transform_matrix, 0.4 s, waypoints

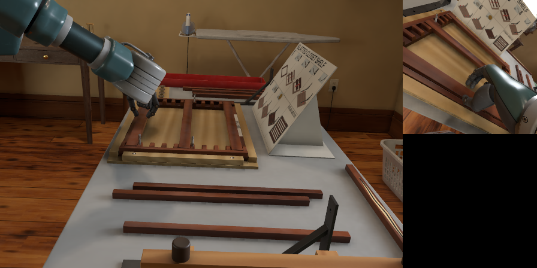R 418 160 54, 0 0 -100, 94 -34 0, 24, tips 16 28 123, 23 68 125, 6 68 124, -10 40 64, -21 39 58. Base. Camera 166 -991 464, 34 86 -38, 93 -35 5
matrix: 0.341 0.940 0.002 0.418 0.940 -0.341 0.002 0.160 0.003 0.002 -1.000 0.054; gripper: 0.024; thumb: 0.016 0.028 0.123; index: 0.023 0.068 0.125; middle: 0.006 0.068 0.124; ring: -0.010 0.040 0.064; little: -0.021 0.039 0.058
base: 0.000 0.000 0.000

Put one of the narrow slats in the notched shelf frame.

matrix: 0.110 0.994 0.002 0.427 0.994 -0.110 0.003 0.068 0.003 0.002 -1.000 0.078; gripper: 0.020; thumb: 0.016 0.033 0.122; index: 0.023 0.066 0.124; middle: 0.006 0.064 0.124; ring: -0.010 0.040 0.065; little: -0.021 0.039 0.059
